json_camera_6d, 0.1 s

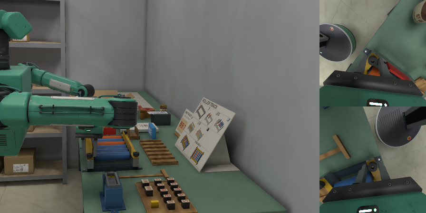R -298 199 1666, -4 98 19, -100 -3 -2, 35. L -380 129 2023, -2 98 19, 76 -10 64, 35. Base. Camera 600, 3 -98 -19
{"right": {"position": [-0.298, 0.199, 1.666], "rotation": [0.012, 0.190, -0.982, -0.999, -0.033, -0.019], "gripper": 0.035}, "left": {"position": [-0.380, 0.129, 2.023], "rotation": [-0.648, -0.157, 0.745, 0.761, -0.103, 0.640], "gripper": 0.035}, "base": [0.000, 0.000, 0.000]}

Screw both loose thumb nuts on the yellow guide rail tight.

{"right": {"position": [-0.298, 0.200, 1.667], "rotation": [0.211, 0.191, -0.959, -0.977, 0.004, -0.215], "gripper": 0.035}, "left": {"position": [-0.379, 0.130, 2.022], "rotation": [-0.787, -0.134, 0.603, 0.617, -0.132, 0.776], "gripper": 0.035}, "base": [0.000, 0.000, 0.000]}
